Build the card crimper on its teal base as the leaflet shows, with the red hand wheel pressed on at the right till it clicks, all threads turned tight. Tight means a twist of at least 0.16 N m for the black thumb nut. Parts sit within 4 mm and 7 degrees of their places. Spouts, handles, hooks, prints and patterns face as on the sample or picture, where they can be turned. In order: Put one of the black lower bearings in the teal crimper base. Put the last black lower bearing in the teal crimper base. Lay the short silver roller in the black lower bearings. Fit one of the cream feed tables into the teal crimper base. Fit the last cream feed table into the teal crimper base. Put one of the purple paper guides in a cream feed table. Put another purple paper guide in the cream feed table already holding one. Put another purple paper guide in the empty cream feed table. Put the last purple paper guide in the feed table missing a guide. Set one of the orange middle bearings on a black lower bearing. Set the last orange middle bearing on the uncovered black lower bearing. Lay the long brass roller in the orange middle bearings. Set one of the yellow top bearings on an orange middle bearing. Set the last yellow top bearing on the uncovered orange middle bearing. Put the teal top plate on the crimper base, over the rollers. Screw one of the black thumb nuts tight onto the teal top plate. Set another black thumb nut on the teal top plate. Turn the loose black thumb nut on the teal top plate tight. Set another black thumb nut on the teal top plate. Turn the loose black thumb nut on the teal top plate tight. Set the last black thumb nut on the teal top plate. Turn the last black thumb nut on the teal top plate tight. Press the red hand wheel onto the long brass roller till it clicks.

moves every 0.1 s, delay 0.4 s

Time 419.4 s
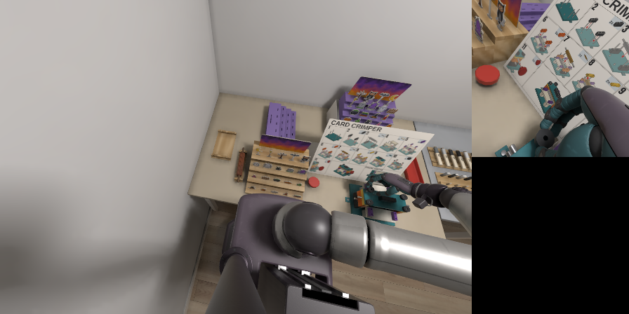C564 R646687300477597492468500595019t515531625i524565626m506564625r490543557l478542552e620582233

R499505500
R499504500
hold
R499501500
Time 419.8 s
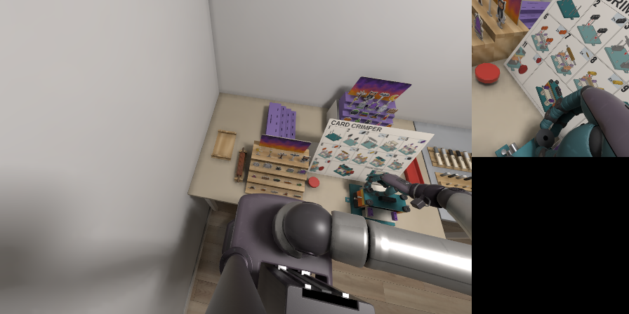C564 R646689300477597492468500595019t515531625i524565626m506564625r490543557l478542552e620584233

hold
hold
R499500499500508500500
R499500499500516500500
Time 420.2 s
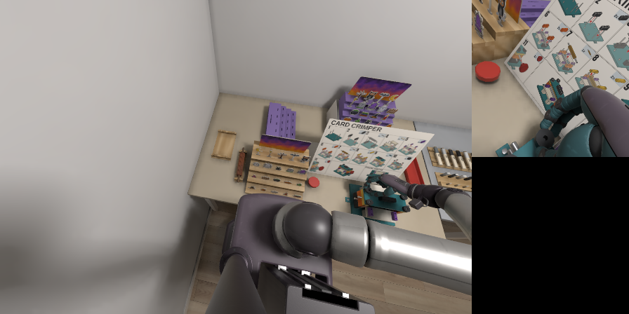C564 R646690300477597492468500595019t515531625i524565626m506564625r490543557l478542552e621585233

R499500498500522500500
R499500498500525500500
R499500498500526500500
R499500498500526500500
R499500498500526500500
R498500498500527500500
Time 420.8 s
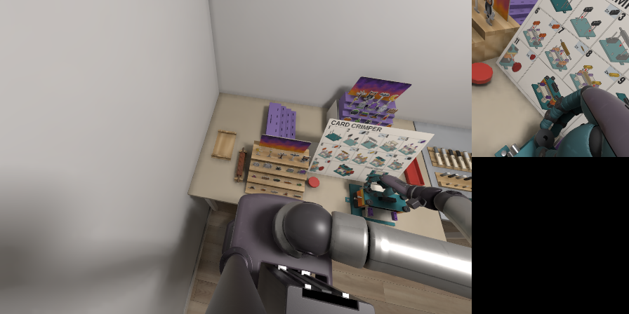C564 R646690300476597495480500598019t515531625i524565626m506564625r490543557l478542552e619583231

R498500498500527500500
R498500498500527500500
R498500499500526500500
R498500499500525500500t502506499i500496499m500499500
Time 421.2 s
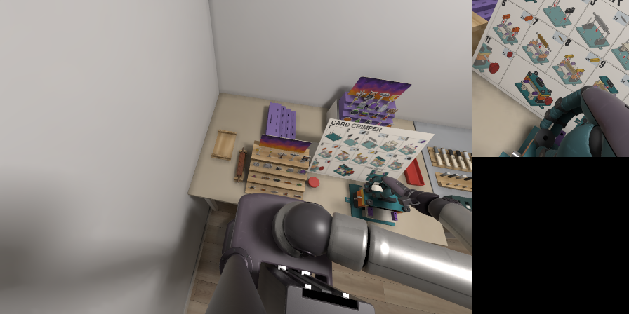C564 R646690300475597502507500600019t514531625i524565626m506564625r490543557l478542552e616580226

R498500499500518500500t501502500i500499500
Rt500499500i500501500m500501500
Rt500497500i499503500m500503500
Rt500496500i499504500m500504500
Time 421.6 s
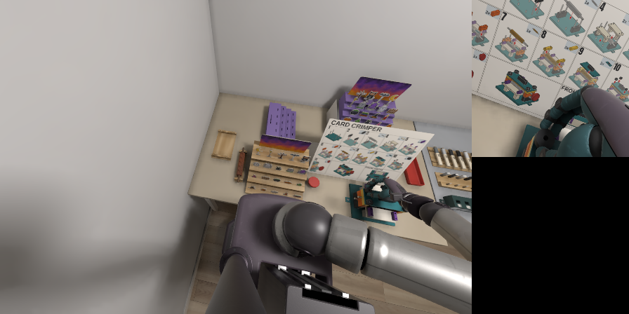C564 R646690300477597509535500594019t514531625i524565626m506564625r490543557l478542552e613576223

Rm500503500
Rt500497500i500500499m499500500r500499502l501499502
Rt501499499m500499500r500498504l500499503
Rr500497504l501498505
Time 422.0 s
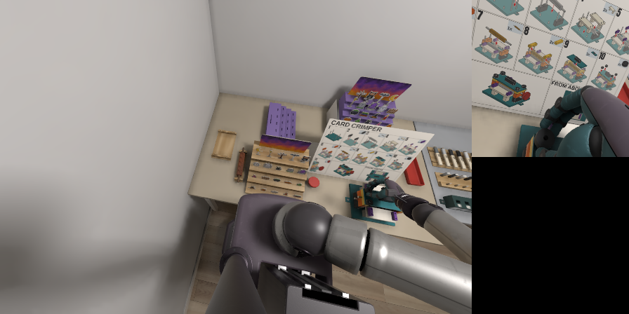C564 R646690300478597512549500587022t514529625i524567626m507565625r490543557l478542552e612575221

Ri500499500r500499506l500499503
R499499500499500498500m500501500l500500503
R498499501497500493500l500500502
R496499503493500488500r500500502
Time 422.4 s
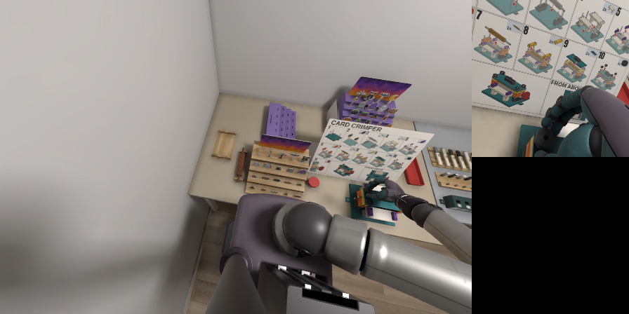C564 R646690300478597512549500587027t514526625i523568625m506567625r490541559l478541554e612575221

R495499504491500483500l501500501
R494499502490500482500l501500501
R492499495492500486500
R492499487l500499501
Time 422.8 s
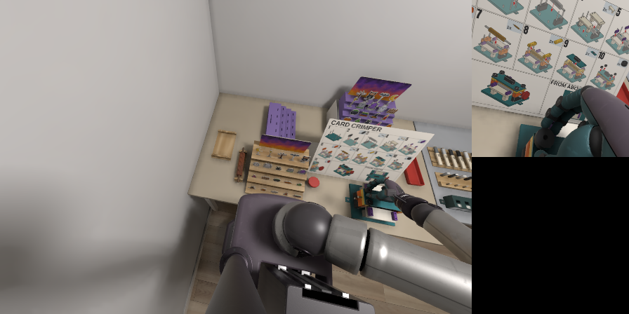C564 R646690300480597511549500587027t515526624i523568625m506567625r490540565l478540558e611575221

R506499485498500496500
R522500488m500498500
R525500501i499493499
R515500515i499492499
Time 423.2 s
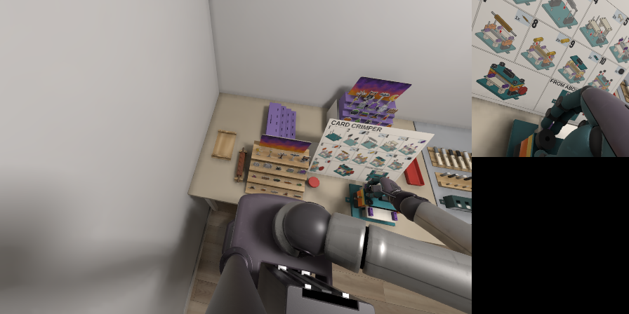C564 R645690300497600502549500587027t515526624i523567625m506568625r490540566l479540559e611569225

R491499527
R471500529i500500501
R461500516i500501500
R462500502t505503500i500501500
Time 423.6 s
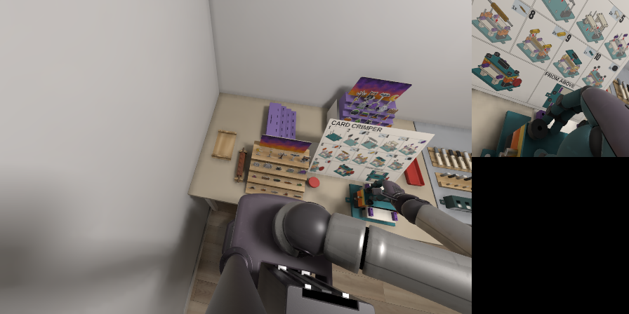C564 R649690297500600500549500587027t515526624i524570626m506568625r490540566l478539560e610569224

R481500485t508508500
R505500472t502503500
R527500473
R539500481
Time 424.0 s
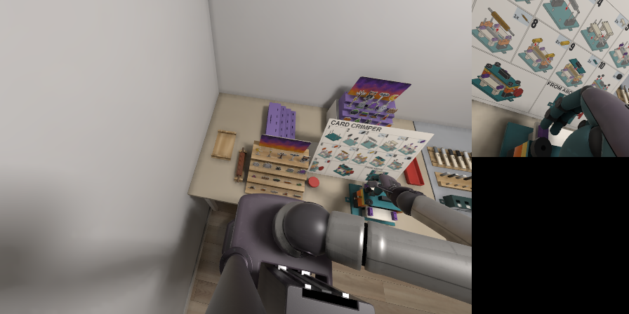C564 R645690304500600500549500587033t509520624i524567626m506567625r490540566l478539560e612568230

R534500497m499492498
R520500513m499495498
R493499526i499496499m500499500
R471499529i500499500
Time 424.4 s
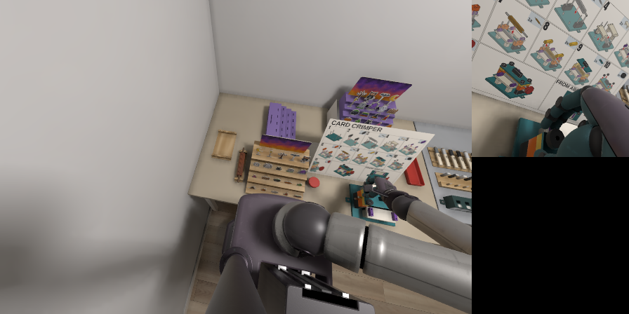C564 R643690299500600500549499587029t516527624i524567625m507574627r490540566l478539560e610568225

R461499516
R461500502
R480500486t508508500
R505500472t502503500
